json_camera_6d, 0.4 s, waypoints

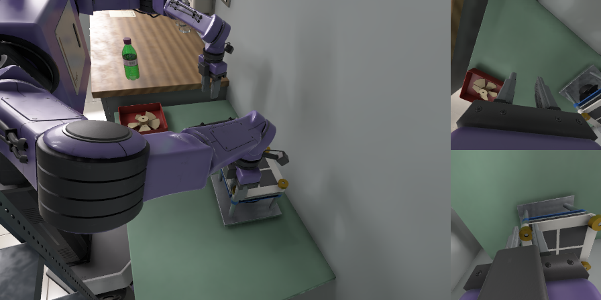R 32 108 668, -13 69 71, -27 -72 65, 27. L -55 -211 896, -13 69 71, 66 60 -46, 40. Base. Camera 696, 13 -69 -71
{"right": {"position": [0.032, 0.108, 0.668], "rotation": [-0.955, 0.109, -0.275, -0.268, -0.715, 0.646], "gripper": 0.027}, "left": {"position": [-0.055, -0.211, 0.896], "rotation": [0.740, -0.414, 0.530, 0.660, 0.595, -0.458], "gripper": 0.040}, "base": [0.000, 0.000, 0.000]}

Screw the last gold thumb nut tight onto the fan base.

{"right": {"position": [0.033, 0.108, 0.667], "rotation": [-0.696, -0.575, 0.430, 0.706, -0.442, 0.554], "gripper": 0.000}, "left": {"position": [-0.055, -0.211, 0.896], "rotation": [0.740, -0.414, 0.530, 0.661, 0.595, -0.458], "gripper": 0.040}, "base": [0.000, 0.000, 0.000]}
